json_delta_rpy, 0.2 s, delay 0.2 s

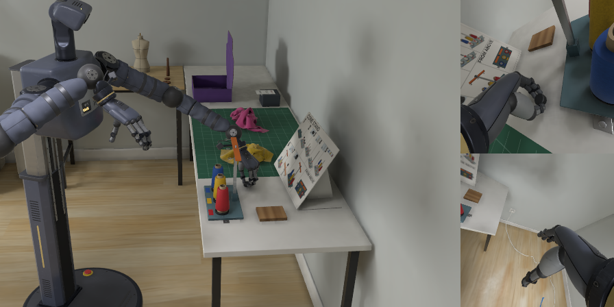R 440 -321 1248, 0 0 -100, 100 0 0, 96, tips 15 -12 123, 21 106 124, 4 106 125, -13 107 122, -28 104 102. L 655 349 803, 0 0 -100, -86 51 0, 19, tips 15 -31 124, 23 -66 125, 6 -65 125, -10 -41 58, -21 -41 53. Base. Camera 1103 -1666 1903, -23 88 -42, 96 26 2

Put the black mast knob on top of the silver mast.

{"left": {"position": {"x": 0.6, "y": 0.0, "z": 42.7}, "grip": 0.05}}
